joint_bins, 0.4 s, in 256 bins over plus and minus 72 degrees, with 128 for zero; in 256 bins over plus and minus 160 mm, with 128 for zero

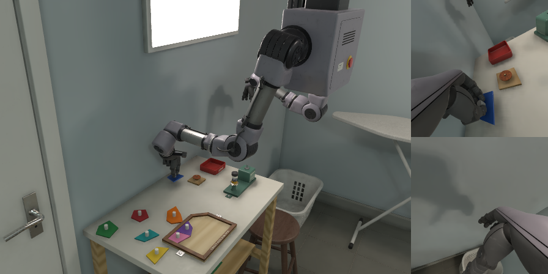R joints 3 12 110 -12 -81 41, 480 -387 1079, 6 1 -100, 78 -62 4, 96, tips 15 -12 123, 26 105 124, 5 106 125, -16 106 122, -40 102 103. L joints 10 5 80 39 -75 -68, 476 216 902, 0 0 -100, -46 89 0, 6, tips 15 -38 123, 22 -60 124, 5 -58 124, -12 -42 56, -28 -40 51. Torso joints 666. Base. Camera -421 1202 1671, 55 -73 -41, -80 -61 2

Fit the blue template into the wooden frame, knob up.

128 128 128 128 128 128 255 128 128 128 128 128 128 128 128 128 128 128 128 128 128 128 128 128 131 128 126 129 0 128 128 128 128 128 128 128 128 128 128 128 128 128 128 128 128 128 128 128
